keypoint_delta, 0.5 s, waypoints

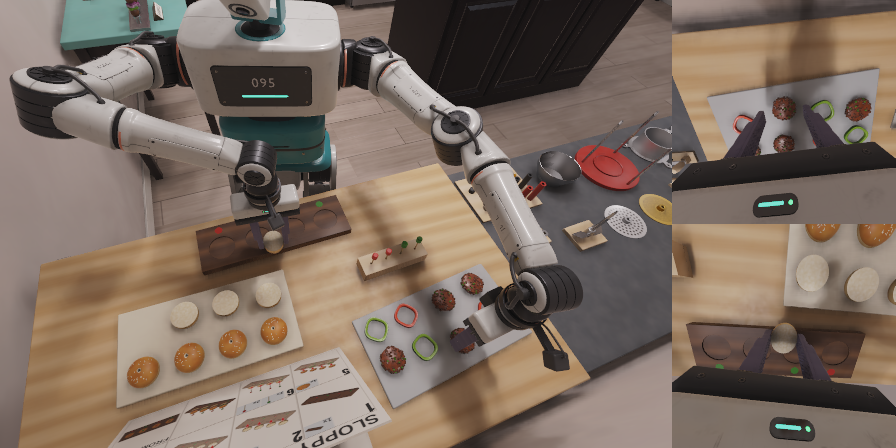R -114 671 384, -1 100 -1, -97 -1 -26, 47. L 316 668 167, 0 100 0, -92 0 -40, 70. Base. Camera 736, 4 84 54, 100 -5 0

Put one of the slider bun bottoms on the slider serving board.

R598505574497499499506500501 L500500500 B500500500
